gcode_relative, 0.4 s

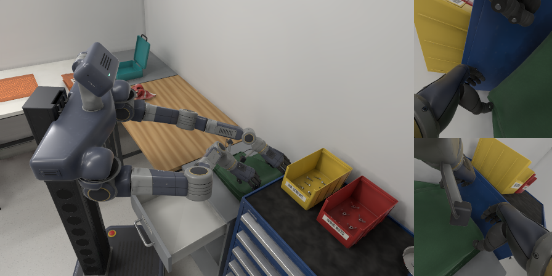R 645 13 901, 28 3 -96, 88 -41 24, 59, tips 15 9 125, 21 83 126, 4 83 126, -13 83 122, -28 85 110. L 815 95 900, 55 15 -82, -54 82 -21, 59, tips 15 -9 124, 21 -83 125, 4 -83 125, -13 -83 122, -28 -85 110. Base. Camera 309 -824 1857, 11 77 -63, 99 -8 8

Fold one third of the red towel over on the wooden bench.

T1 G91 G1 X-14.0 Y0.7 Z36.7 A0.7 B1.3 C2.9 S57.6
T2 G91 G1 X-15.5 Y5.1 Z36.8 A0.0 B1.8 C3.1 S57.4
T2 M100 (thumb) 0.6 -1.0 -0.1
